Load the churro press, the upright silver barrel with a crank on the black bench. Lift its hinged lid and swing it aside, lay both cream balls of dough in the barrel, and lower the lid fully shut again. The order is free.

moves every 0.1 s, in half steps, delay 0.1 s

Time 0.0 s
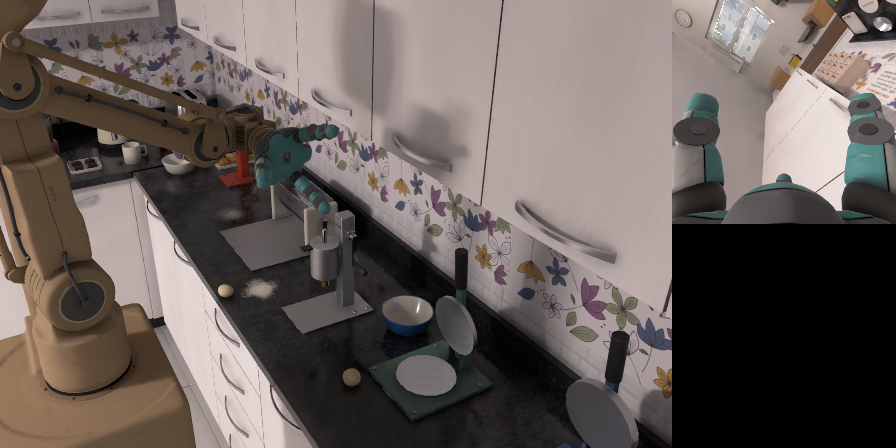C528 R484610497555507417583509556133t500420620i570540620m430540620e379564479

hold
R500502500
R500508500e500508500
R500514500e498518500
R500522500e498526498
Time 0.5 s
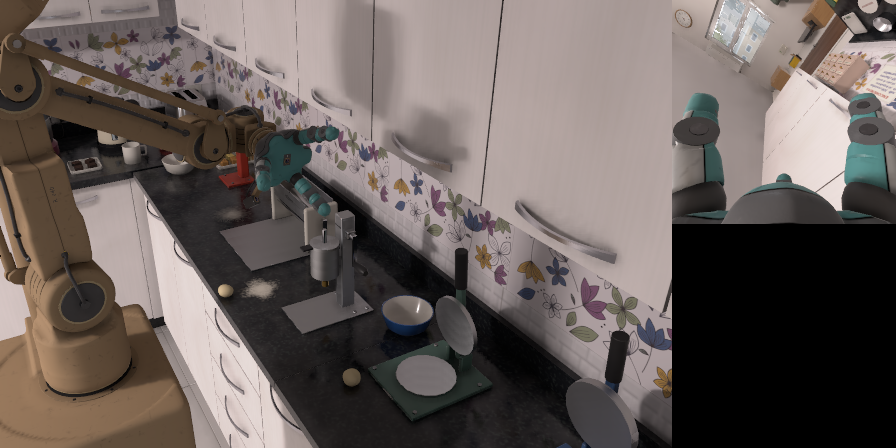C528 R484612497555507417583509556133t500420620i570540620m430540620e379566479

R500530498e500532500
R500536498e500538500
R500542500e500540500
R500550500e504540504
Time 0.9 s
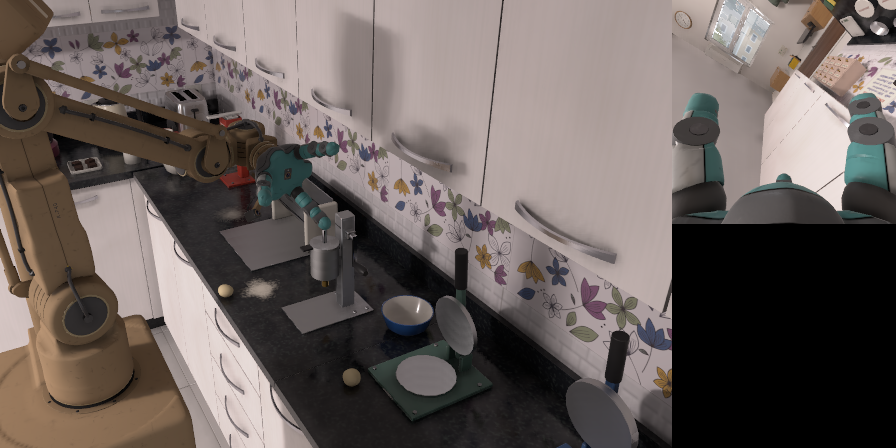C528 R484620496555507417583509556133t500420620i570540620m430540620e379574479

R500550500e506540504
R500544500e502540500
R498538500e500540500
R498538500e498540500
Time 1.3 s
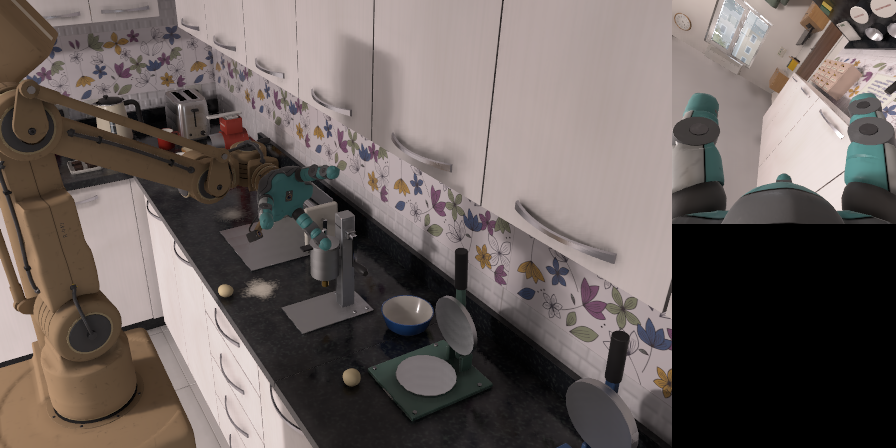C528 R484630497555507417583509556133t500420620i570540620m430540620e380583480

R500540500e500540500
R500538500e500540500
R500540500e500540500
R500540498e500540500
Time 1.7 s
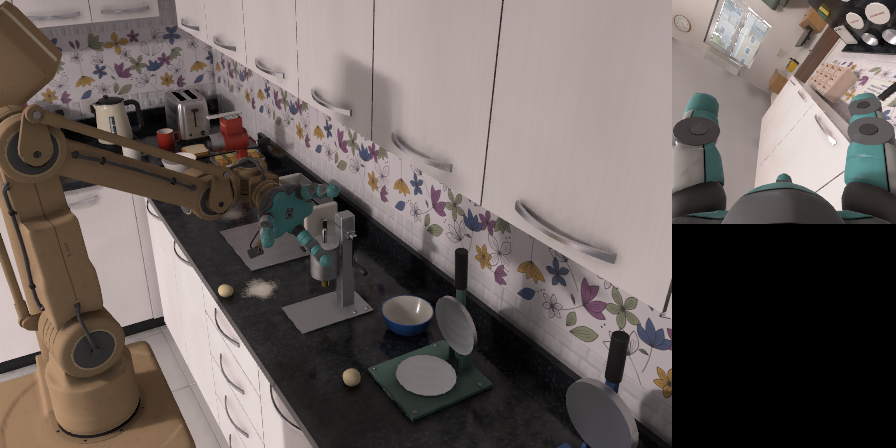C528 R484639497555507417583509556133t500420620i570540620m430540620e380592480

R500538500e498540500
R500540500e500540500
R500540500e500540500
R500538500e498540498
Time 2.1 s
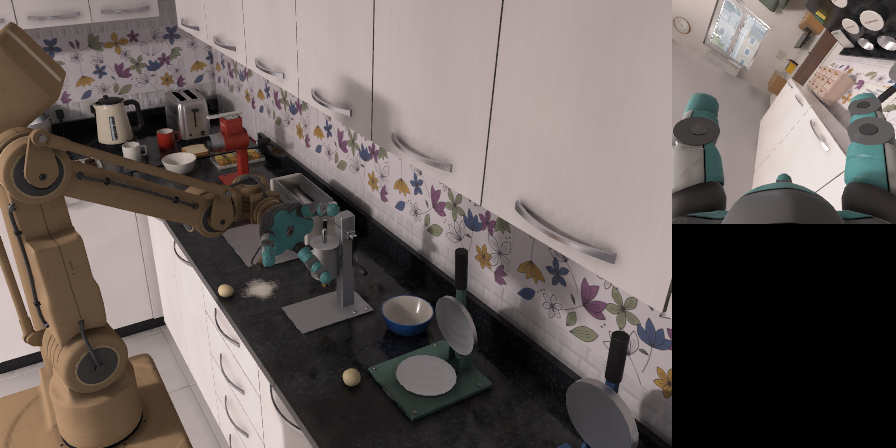C528 R484648497555507417583509556133t500420620i570540620m430540620e380600480

R500536500e498540498
R500536498e498540498
R500540498e500540500
R500540500e500540500
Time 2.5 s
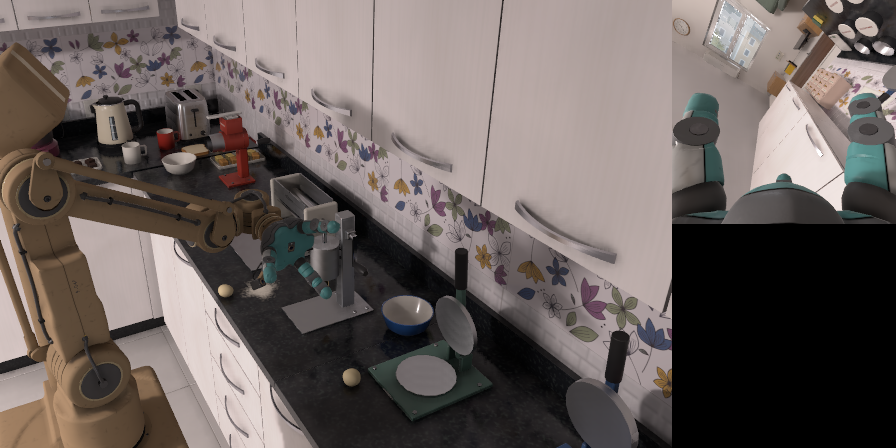C528 R484656496555507417583509556133t500420620i570540620m430540620e380609480

R500538500e500540500
R498540500e500540500
R498542500e500540500
R500538500e500540500
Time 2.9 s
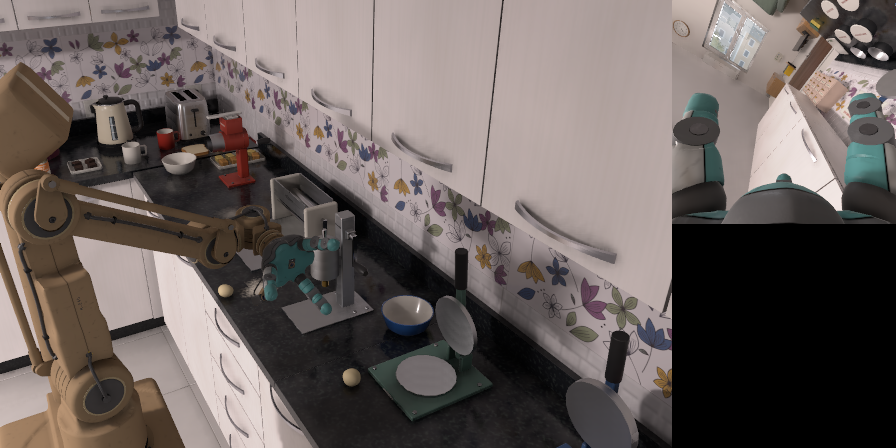C528 R484665496555507417583509556133t500420620i570540620m430540620e380618480

R500538500e500540500
R500538500e500540500
R500540500e500540500
R500540500e500540500
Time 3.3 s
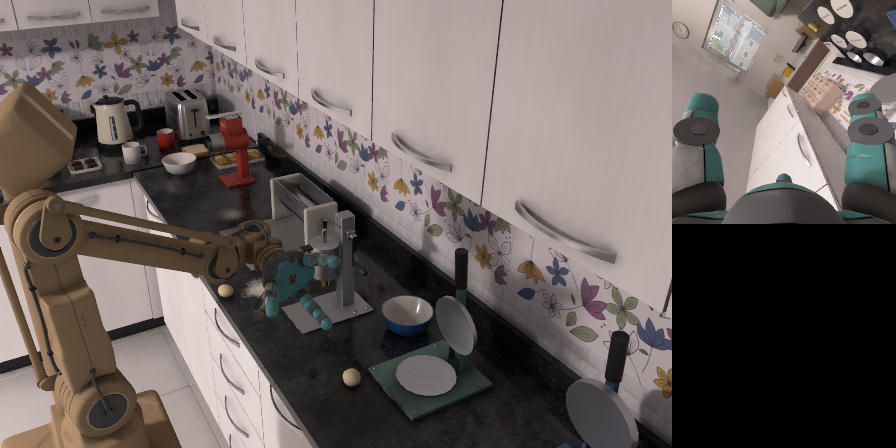C528 R484674497555507417583509556133t500420620i570540620m430540620e380627480

R500540500e500540500
R500538498e500540500
R500538498e500540500
R500538500e500540500
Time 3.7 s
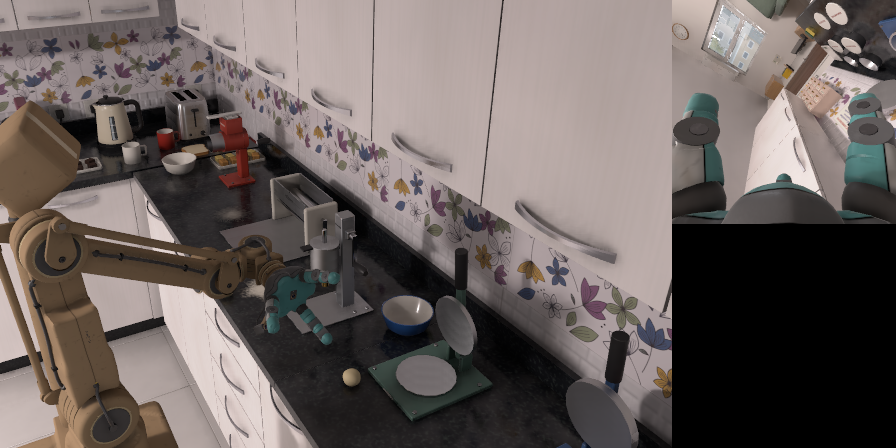C528 R484683496555507417583509556133t500420620i570540620m430540620e379636480

R500536500e498540498
R500528500e494540496
R500520500e494530496
R500512500e498516498
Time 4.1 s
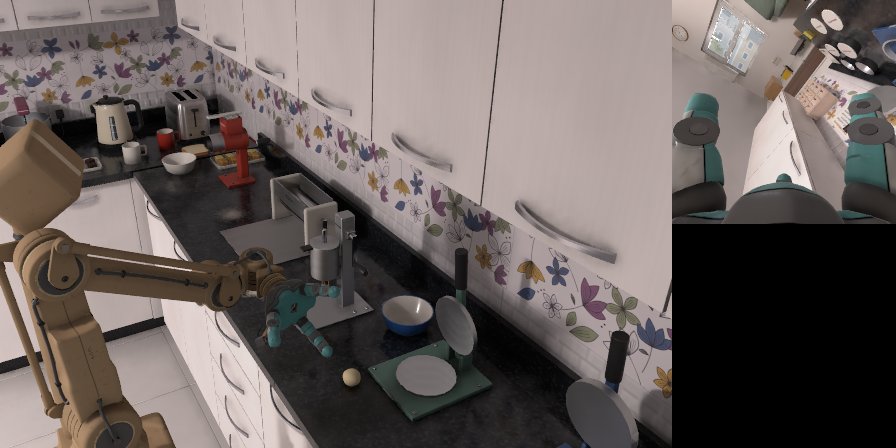C528 R484689496555507417583509556133t500420620i570540620m430540620e379644479

hold
hold
R498500502502500500500
R497504512508504500500t500504500i497498500m503498500
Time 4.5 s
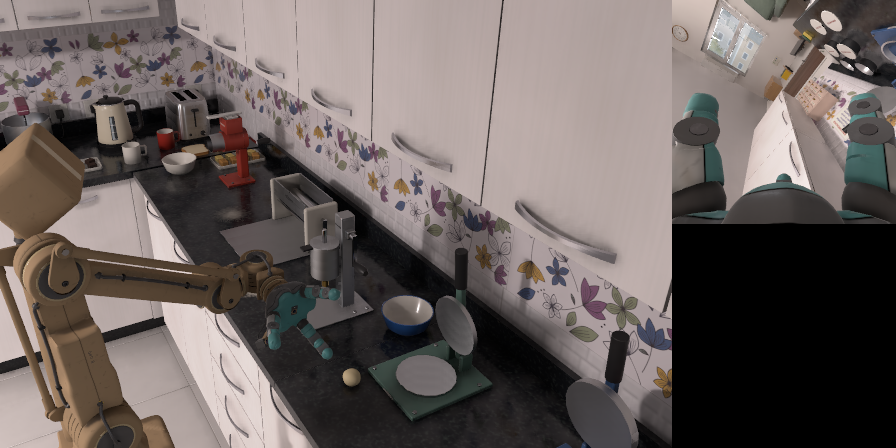C528 R484690497555508417583508556133t500420620i570540620m430540620e379644479

R497506526518508499500t500507500i494496500m506496500
R496510540526510499500t500510500i491495500m509495500
R494512546532514500500t500511499i491495499m509495499
R494512548534516498500t500511499i491495499m509495499
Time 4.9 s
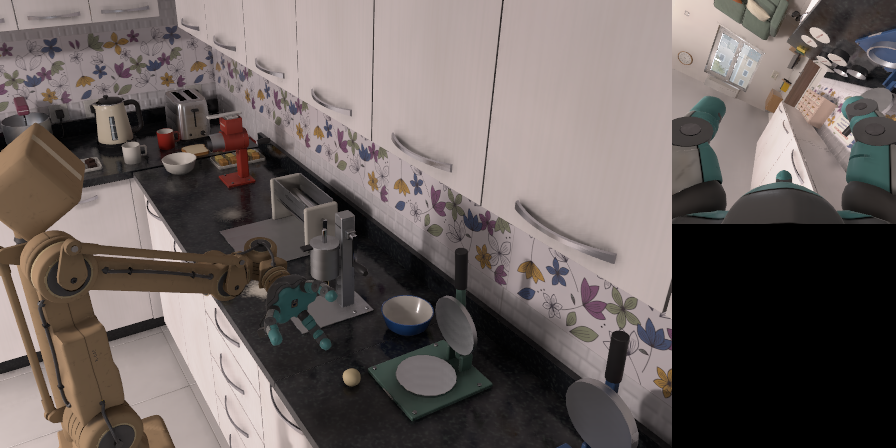C528 R483692504549523416587498550120t500430620i561535620m439535620e382644482

R493512552536514498500t500511499i491495499m509495499
R493512552536514498500t500511500i491495500m509495500
R493512550536514500500t500511500i490494500m510494500
R494512548536514500500t500512500i489494500m511494500
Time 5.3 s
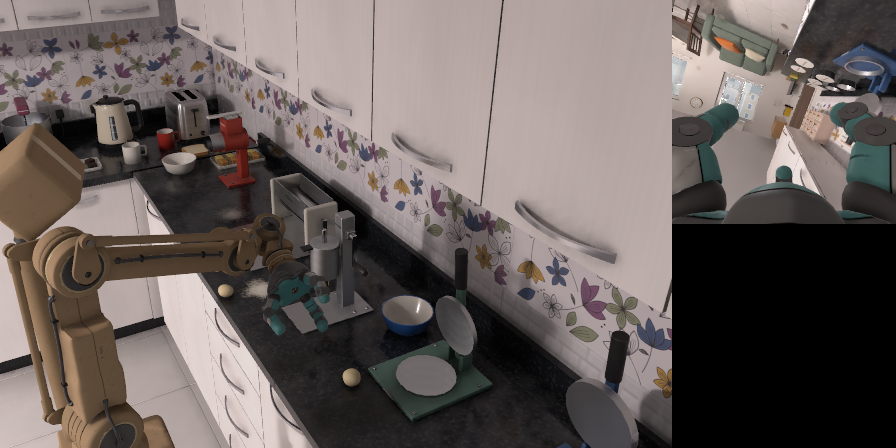C528 R482694516540544420592485537096t500442619i551529620m449529620e386644485

R494512548536514500500t500512500i490494500m510494500
R493512550534514498500t500512500i490494500m510494500
R495512550536514498500t500512500i490494500m510494500
R495512550536514500500t500512500i490494500m510494500
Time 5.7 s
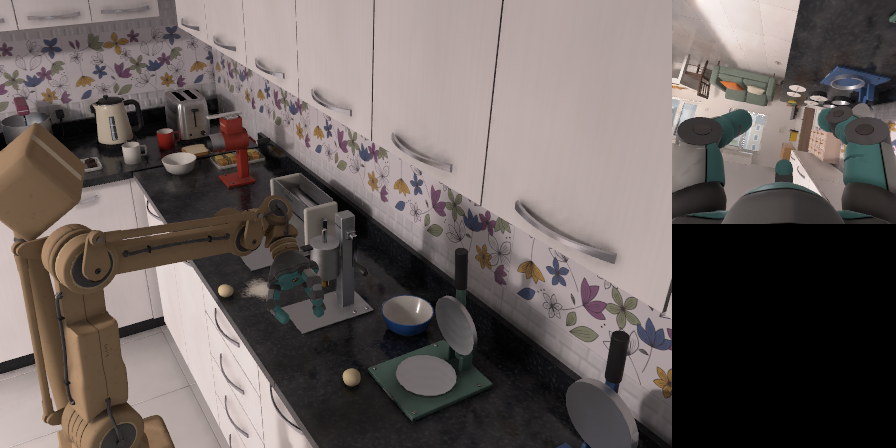C528 R480697527532564430595475521070t500456619i540523620m460523620e388645488

R494512548536514500500t500512500i489494500m511494500
R493514550536514498500t500505500i490494500m510494500
R493512550536514498500t500505500i495497500m505497500
R493512550536514498500t500503500i495497500m505497500
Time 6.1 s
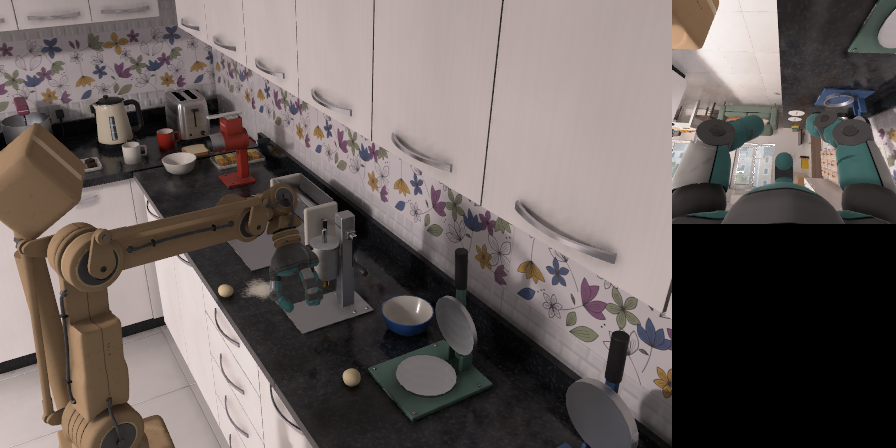C528 R479700538526580447596471503048t500466619i530517620m470517620e389645489

R494512548536514500500t500503499i497498498m503498498
R494514548536514500500t500501500i498499500m502499500
R494514548536514498500
R493512550536514498500
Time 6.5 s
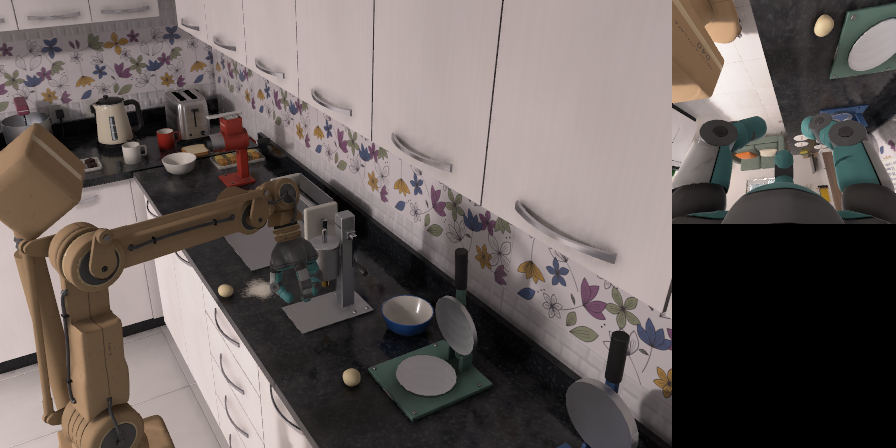C528 R477703549522592467595472484043t500468619i527516619m473516619e390645489

R493512550536514498500
R494514548536514498500
R494514548536512498500
R494514548536514498500
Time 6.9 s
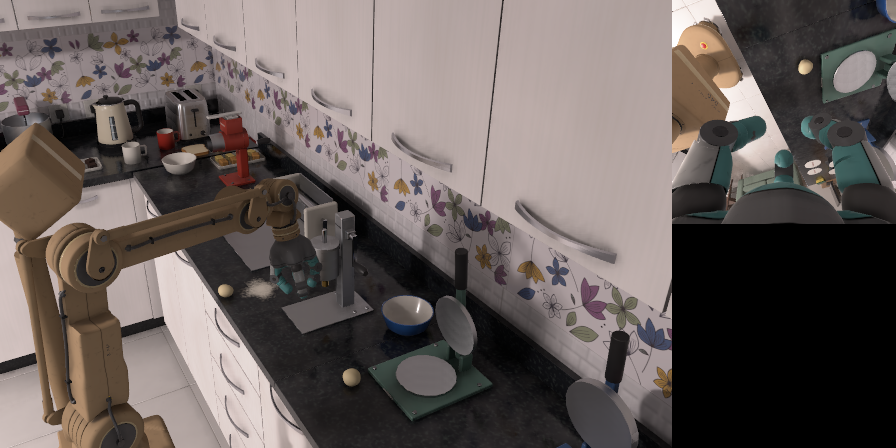C528 R475706562521598493591478465043t500468619i527516620m473516620e388645488

R494514548536514498500
R494514548536514498500
R494512548536514498500
R493514550536514498500
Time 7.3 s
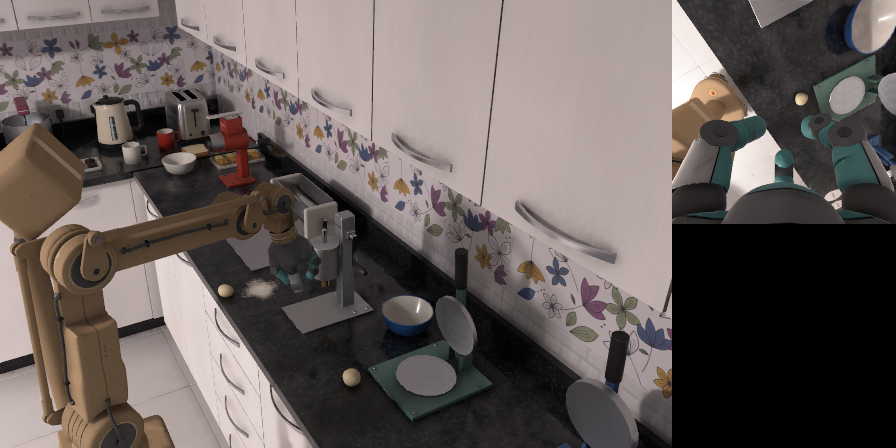C528 R474709572522596514587487452043t500468619i527516620m473516620e387644487

R493514550538514496500
R494514548538512496500
R494514548536512498500
R494514548536514498500
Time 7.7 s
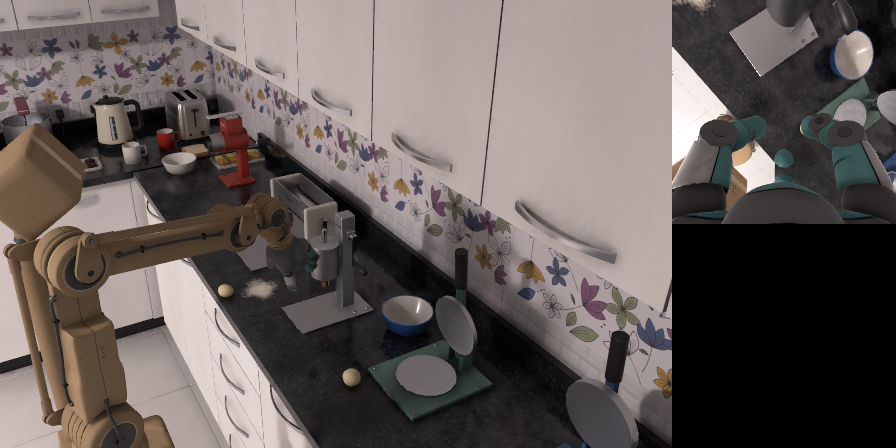C528 R473712583526589537581501441043t500468619i527516620m473516620e385644485

R493514550536514498500
R492514548536514498500
R493514550536514496500
R493514550536514496500
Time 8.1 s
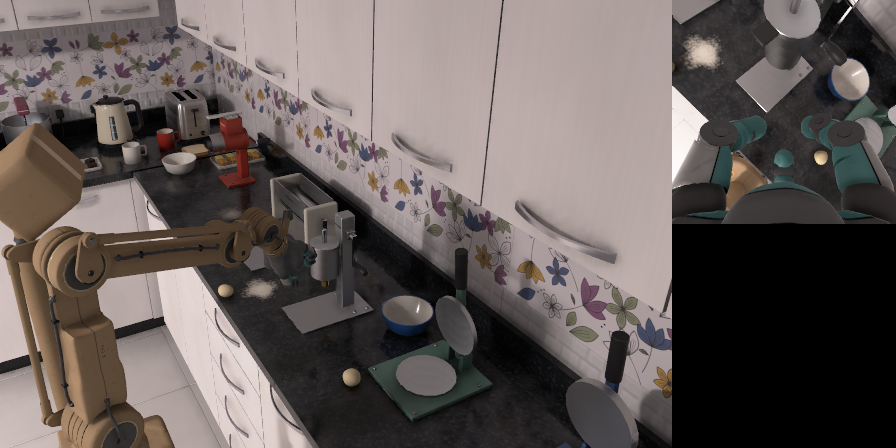C528 R471714594533576556574517434043t500468619i527516620m473516620e385644485

R492516548536514498500
R492516548536514498500
R494514548534514496500
R494512546532514498500
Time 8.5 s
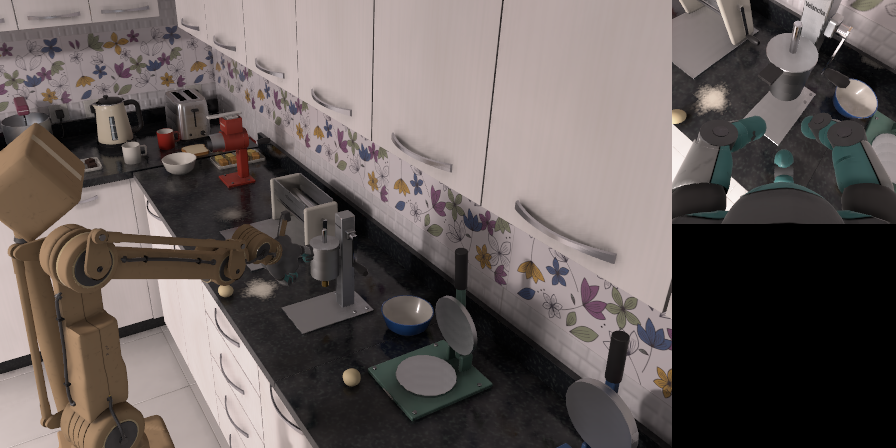C528 R470718605541558570567533433043t500468619i527516620m473516620e388645489

R494512540528512497500
R494510530522508497500
R497506522516506499500
R497502512508504500500
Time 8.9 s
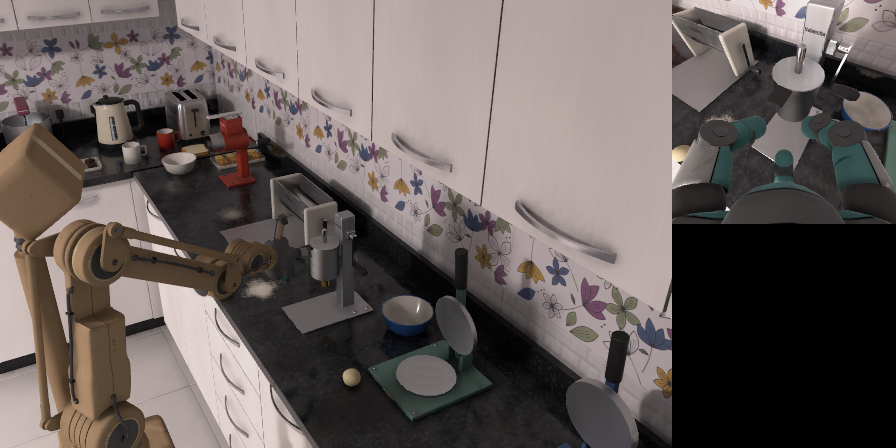C528 R469720612547545576562544435043t500468619i527516620m473516620e391645495

hold
hold
hold
R511498519
R520498537
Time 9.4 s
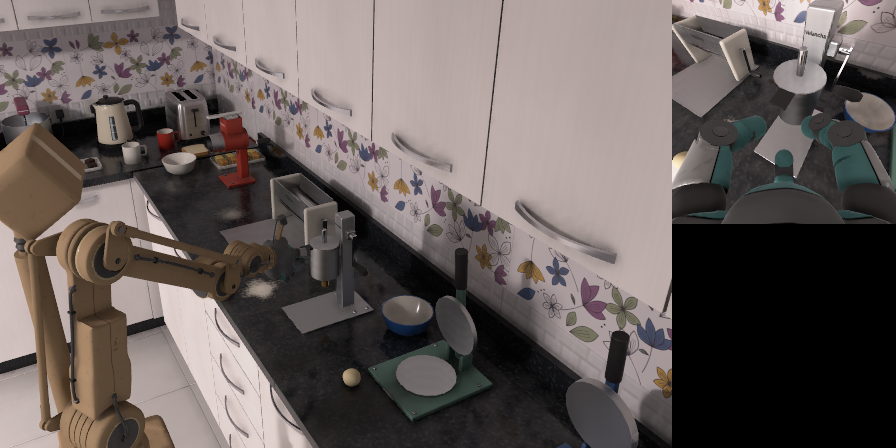C528 R469720613547544576562545435043t500468619i527516620m473516620e392646496

R524498545
R522496541
R518496533502498500500
R515498525
